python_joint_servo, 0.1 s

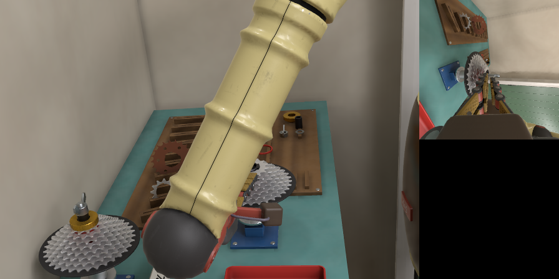R joints -35 29 66 46 -42 105 65, 482 98 146, -22 -94 -25, -7 -24 97, 5. Torso joints 254. Base. Camera 445 867 577, 9 -90 -43, -99 -4 -12
arm.servo_j([-0.610, 0.506, 1.146, 0.806, -0.735, 1.834, 1.132])
arm.gripper.move(0.005)
torso.move(0.254)
base.move(0.000, 0.000, 0.000)

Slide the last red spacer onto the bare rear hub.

arm.servo_j([-0.596, 0.440, 1.132, 0.811, -0.685, 1.846, 1.179])
arm.gripper.move(0.007)
